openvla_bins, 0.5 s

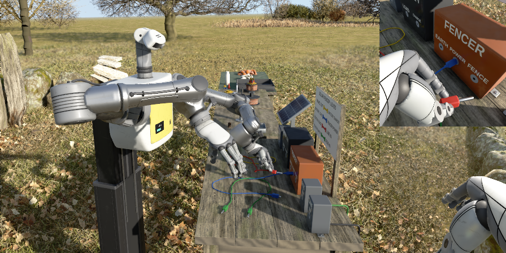R 114 115 1103, 22 88 42, 59 23 -78, 104, tips 9 -10 133, 25 112 135, 7 113 135, -11 113 131. L 377 197 1702, 46 88 -14, -44 8 -89, 3, tips 16 -36 133, 17 -62 135, 7 -49 67, -11 -47 60. Base. Camera 812, -2 -96 -29

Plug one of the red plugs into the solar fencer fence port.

128 128 128 128 128 128 255 128 128 128 128 128 128 128 128 128 128 128 128 141 135 142 116 65 112 0 128 128 128 128 128 128 128 128 128 128 128 128 128 128 128
